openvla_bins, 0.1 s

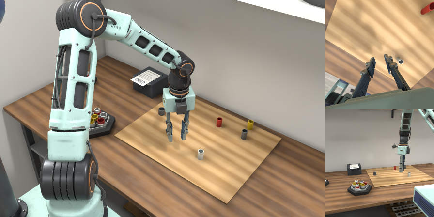R 49 90 1235, -1 79 61, 98 -10 15, 33. Base. Camera 907, 1 -80 -60

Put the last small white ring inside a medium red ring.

144 134 125 128 139 136 61 128 128 128
